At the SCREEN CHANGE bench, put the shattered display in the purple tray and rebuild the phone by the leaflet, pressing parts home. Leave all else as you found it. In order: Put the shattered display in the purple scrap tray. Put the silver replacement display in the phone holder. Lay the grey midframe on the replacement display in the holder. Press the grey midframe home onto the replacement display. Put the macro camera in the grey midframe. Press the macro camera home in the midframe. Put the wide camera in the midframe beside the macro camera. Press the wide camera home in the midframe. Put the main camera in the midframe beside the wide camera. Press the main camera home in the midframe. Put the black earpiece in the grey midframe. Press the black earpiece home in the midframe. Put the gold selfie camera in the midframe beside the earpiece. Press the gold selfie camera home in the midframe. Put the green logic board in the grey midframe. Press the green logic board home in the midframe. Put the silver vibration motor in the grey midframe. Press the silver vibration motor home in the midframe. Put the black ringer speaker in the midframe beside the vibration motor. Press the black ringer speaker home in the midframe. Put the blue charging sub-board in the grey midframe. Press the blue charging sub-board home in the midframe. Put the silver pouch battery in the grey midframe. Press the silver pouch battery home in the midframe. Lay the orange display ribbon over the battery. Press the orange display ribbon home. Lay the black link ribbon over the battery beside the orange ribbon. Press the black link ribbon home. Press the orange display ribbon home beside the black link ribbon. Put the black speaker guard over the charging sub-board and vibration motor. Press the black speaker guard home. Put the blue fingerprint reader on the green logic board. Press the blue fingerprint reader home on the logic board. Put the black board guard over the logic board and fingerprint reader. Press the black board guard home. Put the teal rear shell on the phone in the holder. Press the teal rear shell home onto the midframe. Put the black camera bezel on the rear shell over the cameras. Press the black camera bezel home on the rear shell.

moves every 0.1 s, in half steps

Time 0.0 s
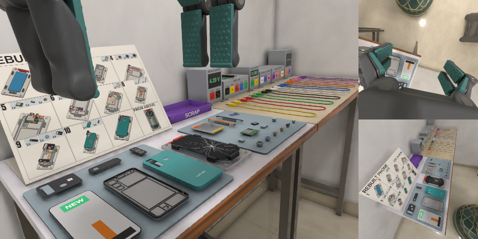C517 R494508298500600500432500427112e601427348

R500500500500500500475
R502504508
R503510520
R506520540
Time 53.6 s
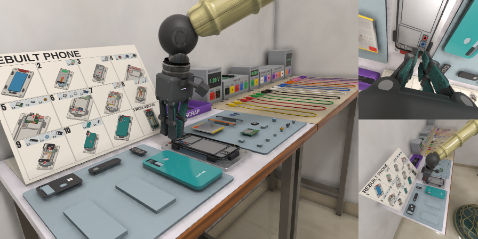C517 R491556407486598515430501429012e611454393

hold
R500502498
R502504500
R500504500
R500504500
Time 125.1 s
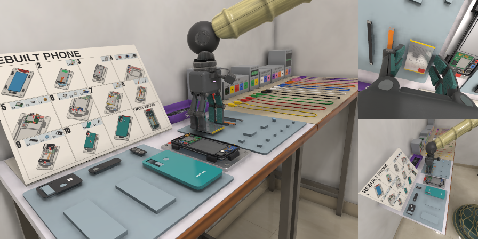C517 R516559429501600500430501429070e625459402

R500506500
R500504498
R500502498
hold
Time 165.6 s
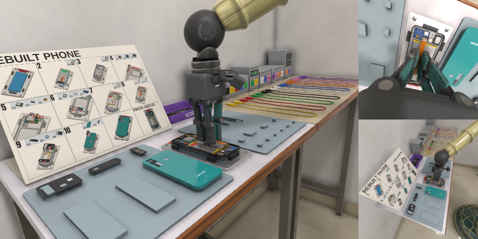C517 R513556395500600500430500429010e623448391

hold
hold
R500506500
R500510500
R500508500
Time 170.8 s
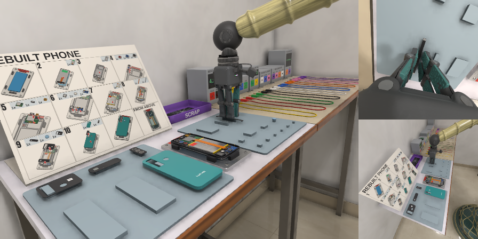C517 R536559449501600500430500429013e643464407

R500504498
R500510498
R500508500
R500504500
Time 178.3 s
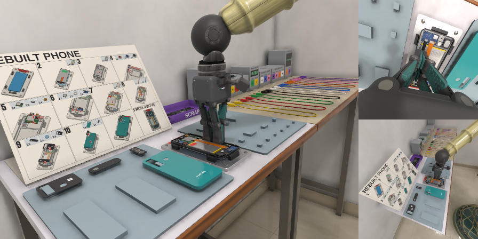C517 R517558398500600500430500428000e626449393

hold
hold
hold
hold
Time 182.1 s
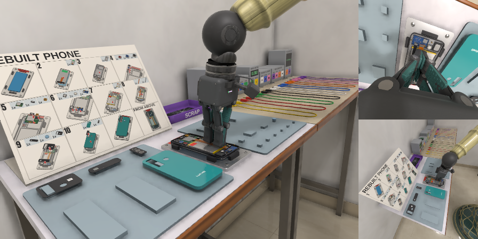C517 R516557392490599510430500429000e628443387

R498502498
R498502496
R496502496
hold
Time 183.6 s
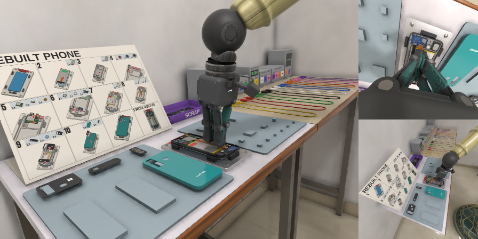C517 R516556391490599510430500429000e628442386

R506506502
R502508500
R500506500
hold
R498504498
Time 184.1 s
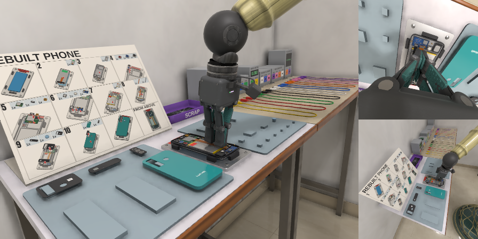C517 R517557392490599510430500429000e628442386

R496504498e498504506
R494504496
R494504496
hold
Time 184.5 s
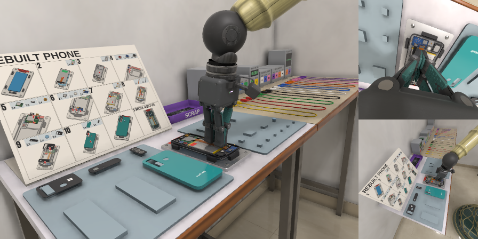C517 R517557392491599510430501428000e628442387

hold
hold
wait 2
R496506496
hold
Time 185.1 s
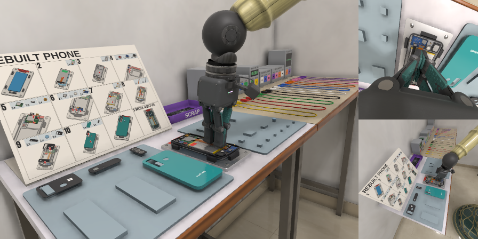C517 R516557391491599510430501428000e627442386

R496506496
R496506496
hold
hold
hold
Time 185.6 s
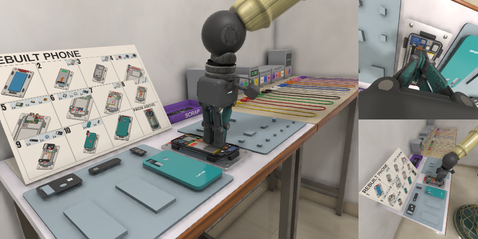C517 R516557391491599510430501428000e627442386

R500492500
R496482500
R466478495498500500500
R432482491496500498500
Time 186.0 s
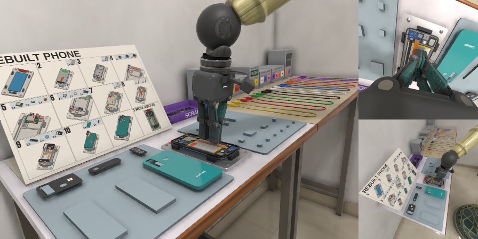C517 R511554390490599509430500428000e626442386

R406494488496500496500e416522499
R400502486496500496540e406530498
R398502488496500496540e400532494
R396502486496500496540e402532490
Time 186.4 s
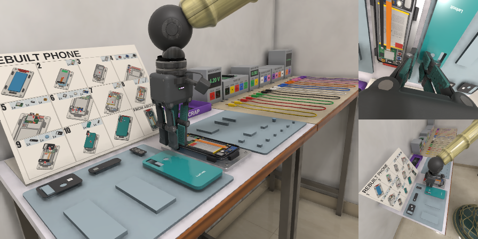C517 R489553388495600506430501429029e606448384

R394504486496500496540e402536488
R396506486496500498540e404542486
R398506488496500498533
R402504488496500498500
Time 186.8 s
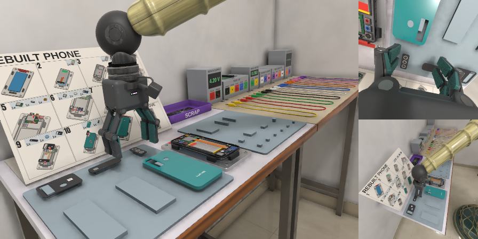C517 R467555385499600503430501429086e584457381

R412506488496500498500
R428510491496500498500
R450514494
R468516497
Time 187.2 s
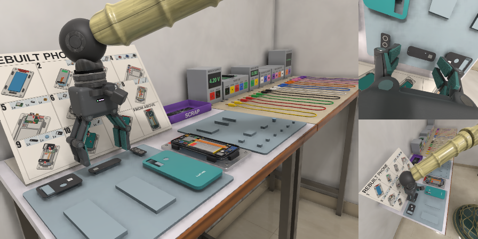C517 R452557382500600500430500429086e569466376

R486514497e488514502
R498510500e498508506
R502508502
R500504500
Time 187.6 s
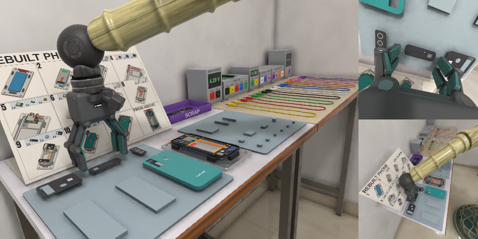C517 R451559382500600500430500429086e567468376

R500502498
hold
hold
hold
R500504500
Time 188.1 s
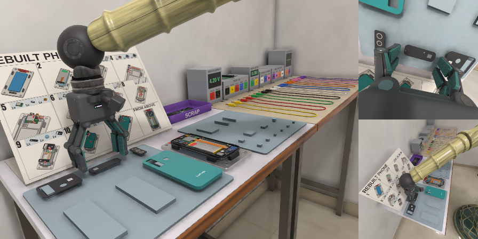C517 R451560382500600500430500429086e567468376

R500508500
R500508500
R500506500
R500504500
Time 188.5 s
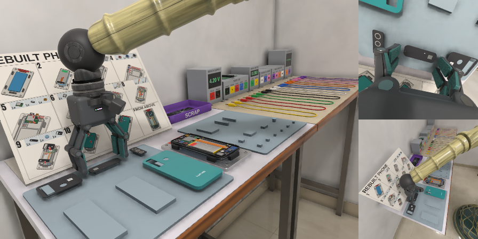C517 R451561382500600500430500429086e567469377

hold
hold
R500500500500500500483
hold
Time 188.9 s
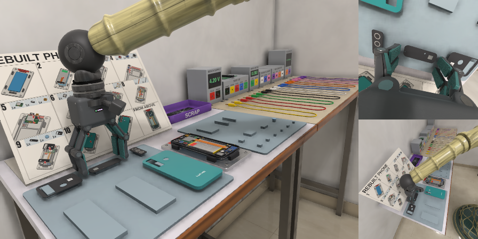C517 R451562382500600500430500429083e567469377

hold
hold
hold
hold
R500486498500500500495
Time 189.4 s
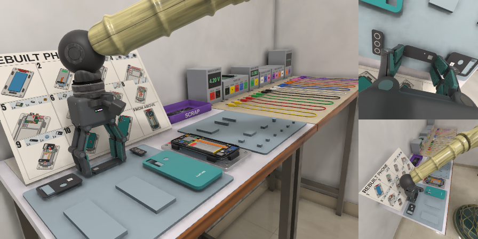C517 R451562382500600500430500429073e567469377

R504472498
R532464501
R564468503e559460518
R588478506e579454527
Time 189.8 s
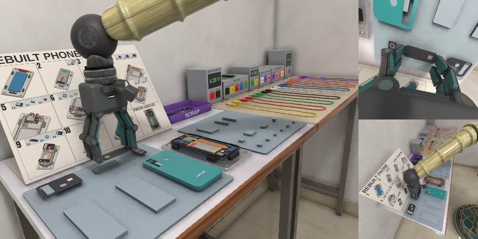C517 R461555383499600501430500429073e574463378

R602492506e587456528
R606498504e589458526
R608500504e589464524
R608500504e591466522
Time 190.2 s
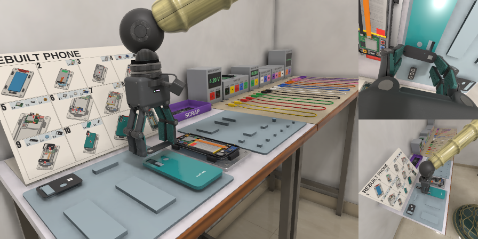C517 R484554385499600501430500429073e594453384

R608500504e591472518
R606498504e591476516
R604498506e590480514
R594500506e582484511
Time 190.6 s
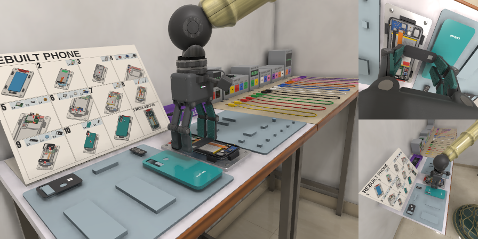C517 R507554386499600500430499429073e615447388

R580504503e570490509
R558508502e550494508
R538508502
R520510501
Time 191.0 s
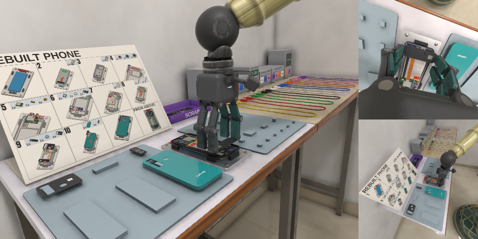C517 R519556387499600500430500429073e627445390

R508510500
R502506500
R500502500
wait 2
R500504498
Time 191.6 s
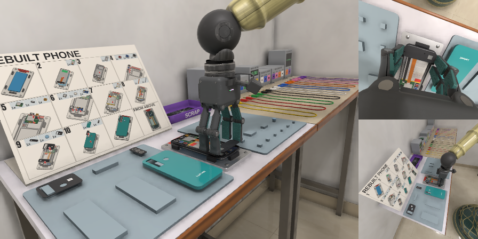C517 R519557387500600500430500429073e627446390

R500510498
R498508500
R498504500
hold
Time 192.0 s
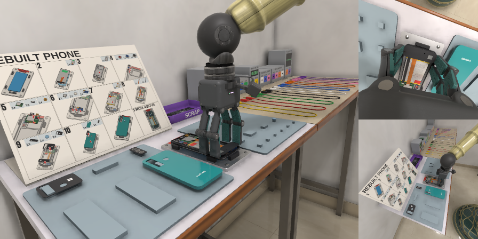C517 R519559387500600500430500429073e627446390

R500500500500500500510
R500500500500500500506
hold
hold
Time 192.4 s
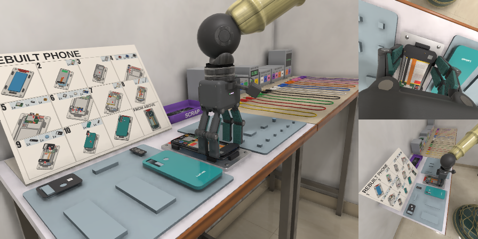C517 R519559387500600500430500429079e626446390

hold
hold
R498492502502500502500
R496484504506500506500
R494484504510500508500
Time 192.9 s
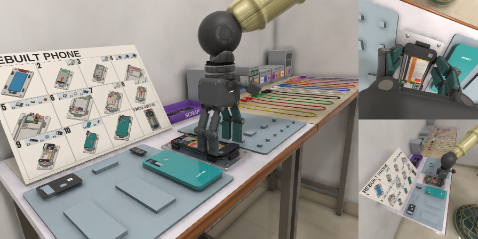C517 R519558387498600501430500429080e628445389

R494488506512500510500
R494494504
R498496500502500502500
hold
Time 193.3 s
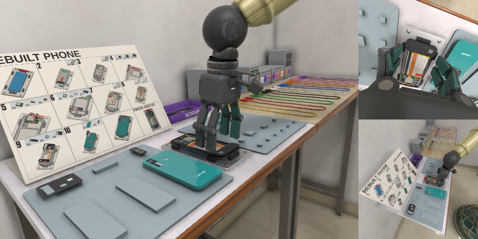C517 R518555388493599507430500429079e629442387

R500500500500500500460
R500500500500500500460
R500500500500500500460
R500500498500500500460
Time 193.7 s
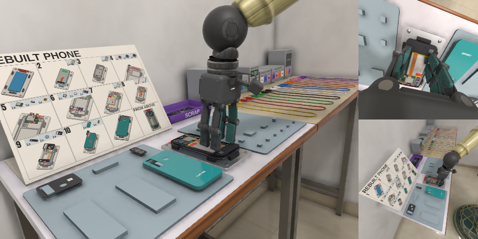C517 R518556388493599507430500429037e629442387

R500500498500500500463e502504504
Re502504504
hold
hold
R500500500
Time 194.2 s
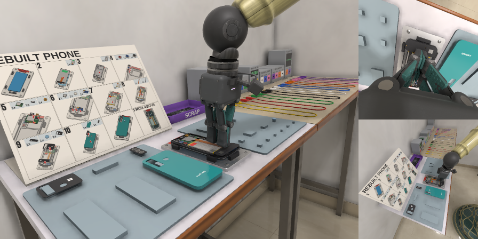C517 R518556388493599507430500429000e629443387

R500506500
R500514500502500502500
R498518500504500502500
R498522500504500502500
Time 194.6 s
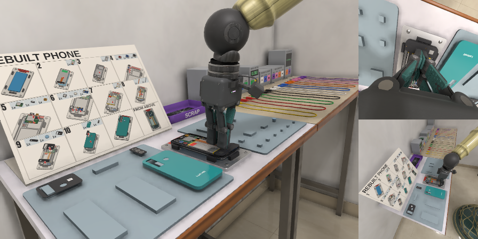C517 R518557388492599508430500429000e628442387

R498528500502500502500
R498534502502500504500
R500534502
hold
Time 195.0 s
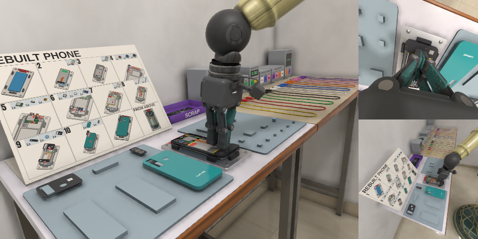C517 R518557388490599508430499428000e629442387

R498534502
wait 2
R498522500502500500500e494504504
R502508502500502498500
R513488515498502498500
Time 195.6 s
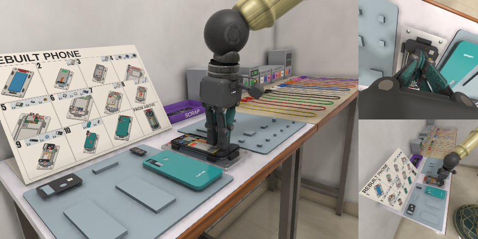C517 R518557388492599508430500429000e629443387

R531472533498500498500
R550474554e563510521
R563488569498500500518e573520529
R567498577498500498500e573522527
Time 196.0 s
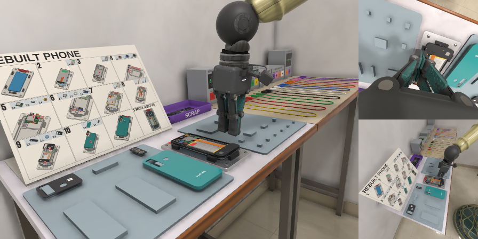C517 R528553399493600506430499429003e641445391

R569498577e571524525
R567500575e569526521
R569500575e567526519
R567500575500500498500e563526517
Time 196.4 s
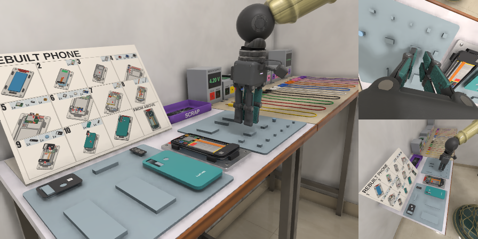C517 R543553417493600506430499429018e658451397

R567500577e559528514
R567500575500500498500e558530512
R565500573e554530512
R555504562500500496500e542526510
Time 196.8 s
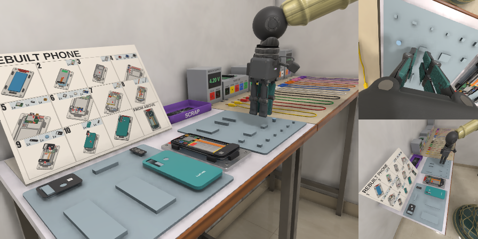C517 R558553433494600505430499428018e671458400

R546506552e532520507
R531514533e520514507
R517516519
R506516508
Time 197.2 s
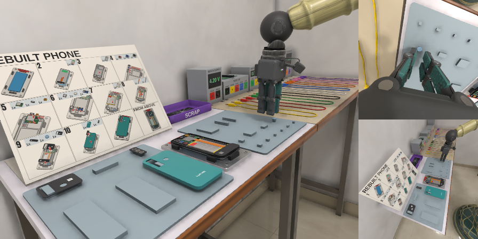C517 R565556442495600505430500428018e677462402

R500512502
hold
R498502498
hold
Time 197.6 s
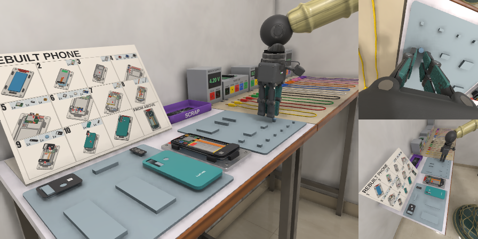C517 R565558442496600505430501429018e676462402

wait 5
R500498498
hold
hold
hold
R498504500
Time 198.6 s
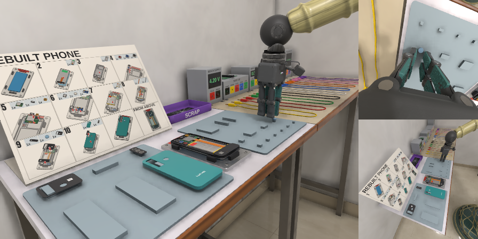C517 R565558442496600505430501428018e676462402

R498508500
R500510498
R500508498
hold
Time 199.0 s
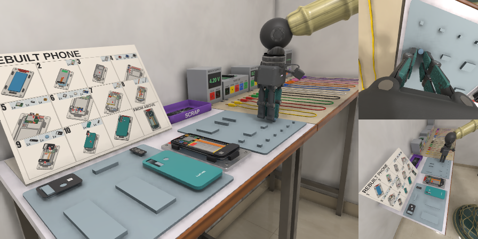C517 R565560442496600505430501429018e676463403

R500502500
hold
R500500498500500500491
hold
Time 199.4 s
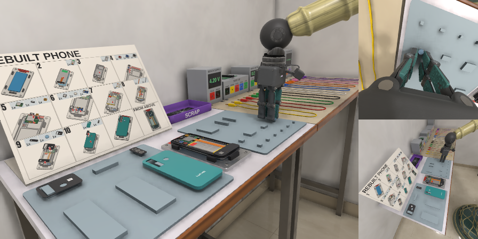C517 R565560442496600505430501429011e676463403

hold
hold
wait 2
R500488500
R494474498
